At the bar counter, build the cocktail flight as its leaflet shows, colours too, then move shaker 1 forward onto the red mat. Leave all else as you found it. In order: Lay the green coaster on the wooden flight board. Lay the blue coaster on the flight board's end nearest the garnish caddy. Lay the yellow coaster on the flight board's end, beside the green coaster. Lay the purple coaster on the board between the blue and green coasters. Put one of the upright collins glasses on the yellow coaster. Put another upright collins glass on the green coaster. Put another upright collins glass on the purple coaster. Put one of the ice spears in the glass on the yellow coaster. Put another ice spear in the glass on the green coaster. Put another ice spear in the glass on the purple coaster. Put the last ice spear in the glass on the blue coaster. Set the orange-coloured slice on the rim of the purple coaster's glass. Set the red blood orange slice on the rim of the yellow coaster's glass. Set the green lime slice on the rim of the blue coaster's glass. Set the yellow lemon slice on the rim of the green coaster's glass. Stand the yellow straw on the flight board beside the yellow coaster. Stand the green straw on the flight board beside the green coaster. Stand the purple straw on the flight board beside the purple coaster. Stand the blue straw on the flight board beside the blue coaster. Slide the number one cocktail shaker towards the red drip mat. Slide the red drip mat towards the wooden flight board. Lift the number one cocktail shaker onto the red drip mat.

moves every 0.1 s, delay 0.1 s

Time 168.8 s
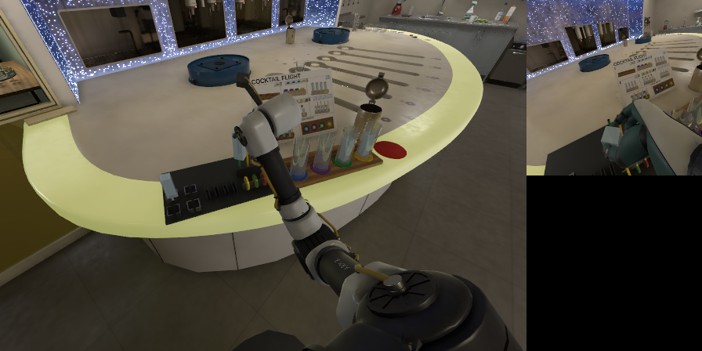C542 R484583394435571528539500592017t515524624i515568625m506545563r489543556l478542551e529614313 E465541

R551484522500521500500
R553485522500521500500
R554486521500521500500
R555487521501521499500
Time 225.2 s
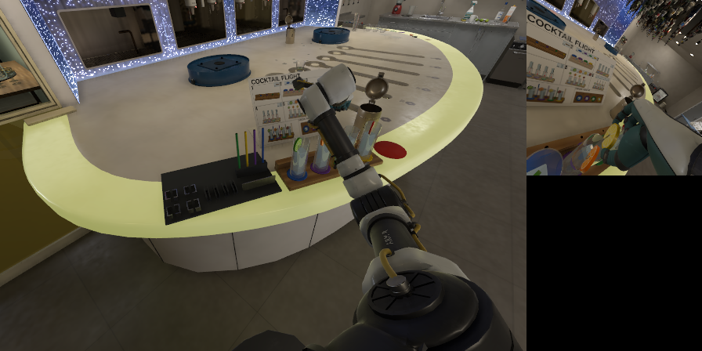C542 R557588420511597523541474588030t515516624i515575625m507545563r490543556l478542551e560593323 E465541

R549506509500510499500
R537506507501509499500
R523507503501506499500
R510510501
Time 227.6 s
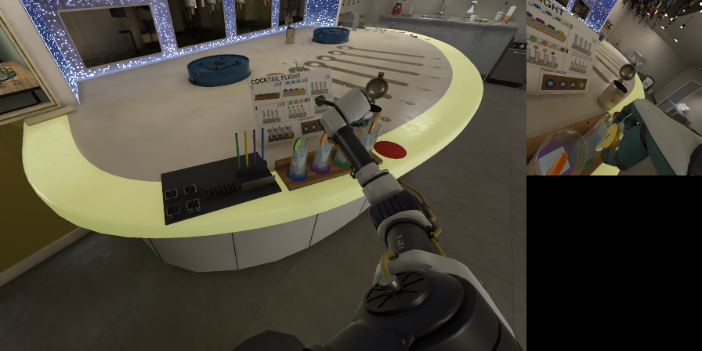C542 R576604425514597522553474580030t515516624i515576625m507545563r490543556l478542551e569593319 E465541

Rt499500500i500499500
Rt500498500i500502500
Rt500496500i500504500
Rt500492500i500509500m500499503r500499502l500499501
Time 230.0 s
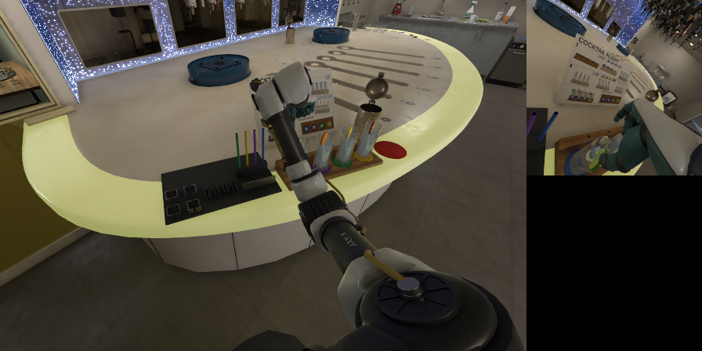C542 R522588411508598517531481593041t515508624i515586625m507543574r490540566l478539559e532600326 E465541

R441499483497490501500
R441500484497489501500
R441500484496488501500
R441501484496488501500
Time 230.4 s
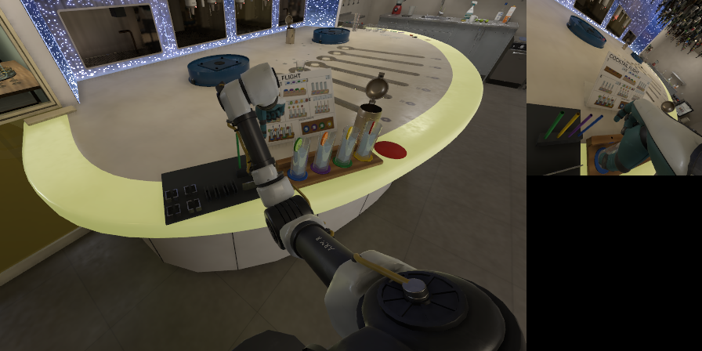C542 R498588405505599513517486597041t515508624i515586625m507543574r490540566l478539559e513600323 E465541

R441501483496488501500
R440502483496488501500
R440500483496487501500
R441500483496487501500
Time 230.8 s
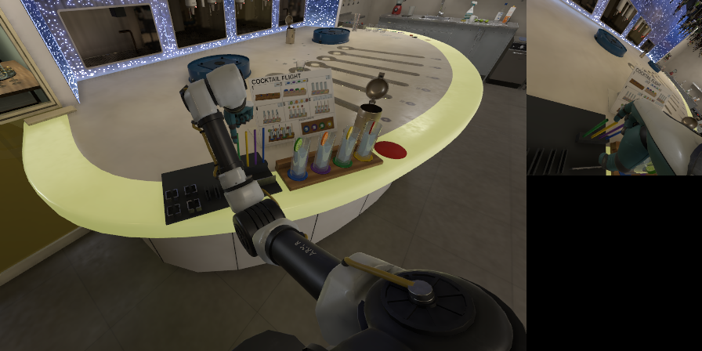C542 R475589399502600508501492600041t515508624i515586625m507543574r490540566l478539559e497598318 E465541

R441499484496487501500
R442497484496487501500
R443495484497487501500
R450494485497489501500
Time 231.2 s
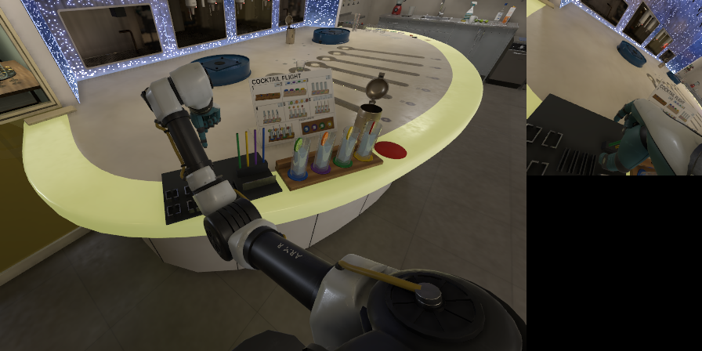C542 R452589394501600503483497599041t515508624i515586625m507543574r490540566l478539559e484592313 E465541

R461494488498492501500
R476495492499495501500
R489497496
hold
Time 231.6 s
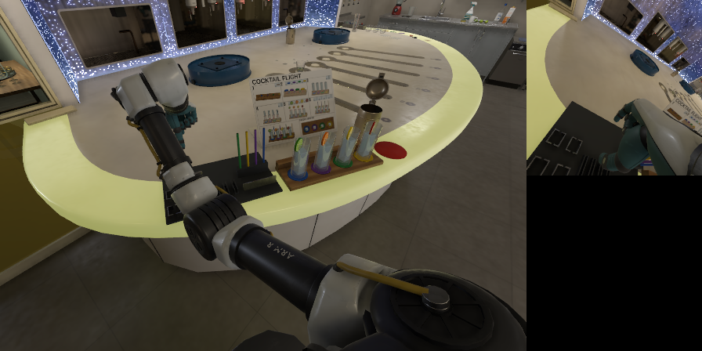C542 R438588390500600500473500596041t515508624i515586625m507543574r490540566l478539559e477586310 E465541

R500497499500500500500
hold
R500498498
hold
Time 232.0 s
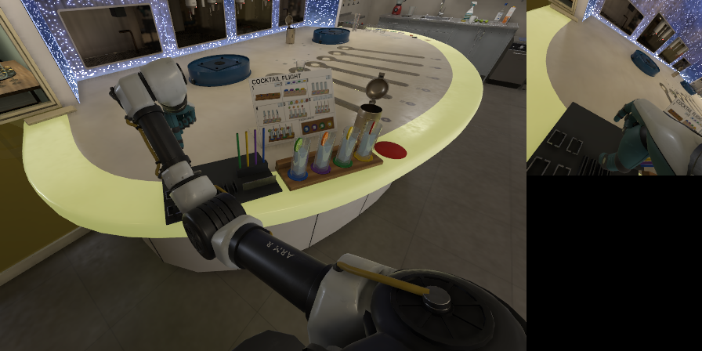C542 R438588390500600500473500596041t515508624i515586625m507543574r490540566l478539559e476585310 E465541

hold
hold
R500499498
hold
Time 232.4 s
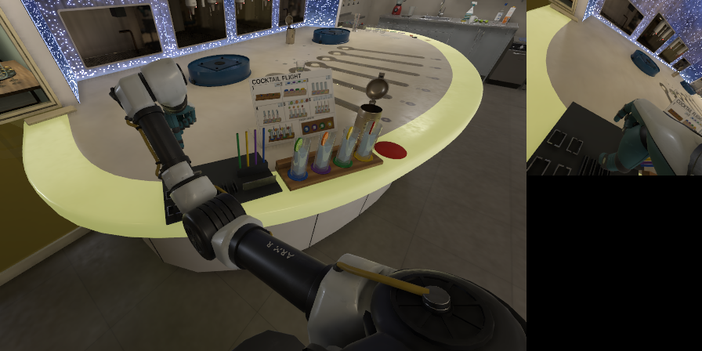C542 R438588390500600500473500596041t515508624i515586625m507543574r490540566l478539559e476585310 E465541

hold
R500498498
hold
hold
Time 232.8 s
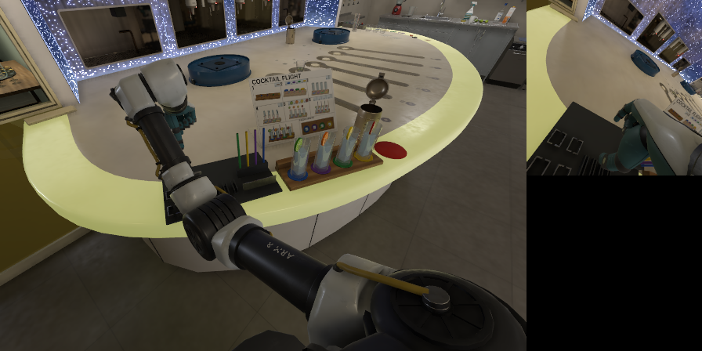C542 R438588390500600500473500596041t515508624i515586625m507543574r490540566l478539559e476586310 E465541

B499495500
B498487501
B497478501
B496469501
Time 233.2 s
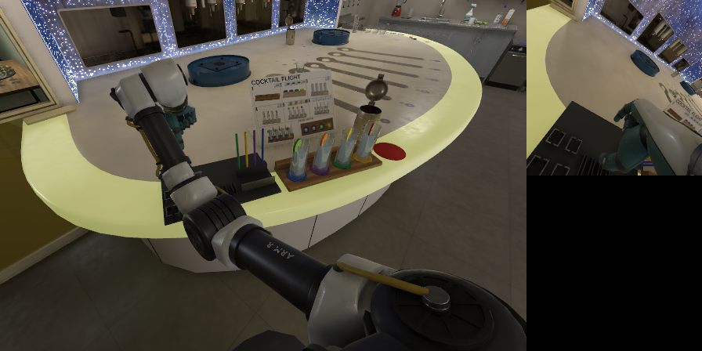C541 R439588390500600500473500596041t515508624i515586625m507543574r490540566l478539559e477586310 E465541

B495462501
B494456502
B494452502
B493450502
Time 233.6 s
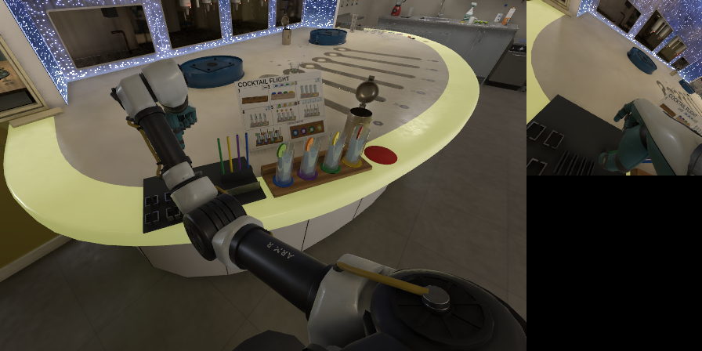C542 R439588390500600500473500596041t515508624i515586625m507543574r490540566l478539559e475586309 E465541

B493450502
B493452502
B494455501
B495460501
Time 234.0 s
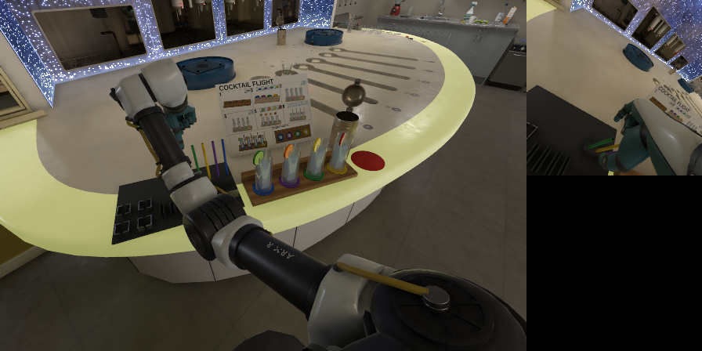C542 R438588390500600500473500596041t515508624i515586625m507543574r490540566l478539559e474586308 E465541

B496466501
B496475501
B497483501
hold
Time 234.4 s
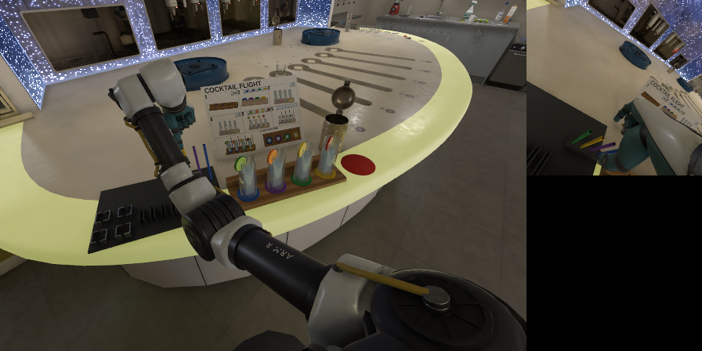C542 R437588389500600500473500596041t515508624i515586625m507543574r490540566l478539559e474585308 E465541

hold
hold
hold
hold
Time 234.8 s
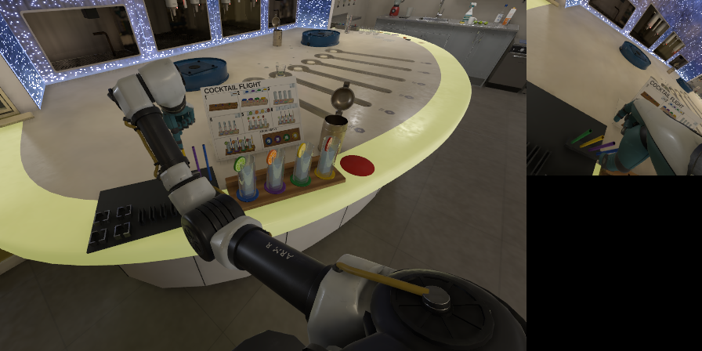C542 R438588390500600500473500596041t515508624i515586625m507543574r490540566l478539559e476585310 E465541

hold
hold
hold
hold
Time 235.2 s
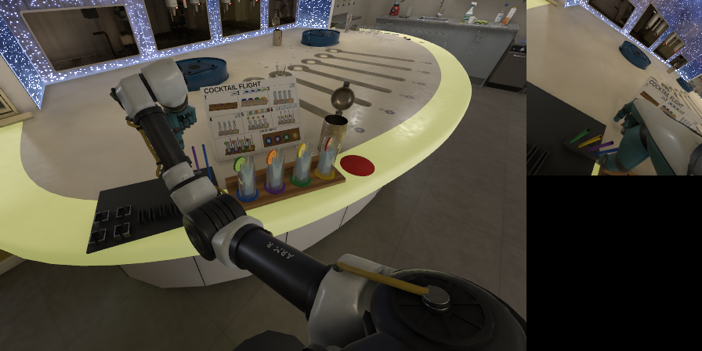C542 R438588390500600500473500596041t515508624i515586625m507543574r490540566l478539559e476586310 E465541

hold
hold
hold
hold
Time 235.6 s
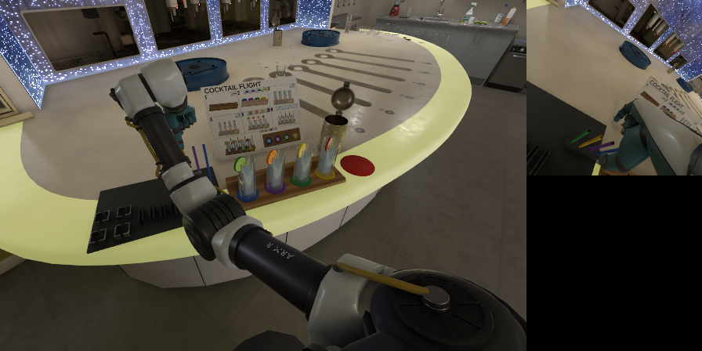C542 R438588390500600500473500596041t515508624i515586625m507543574r490540566l478539559e476586310 E465541

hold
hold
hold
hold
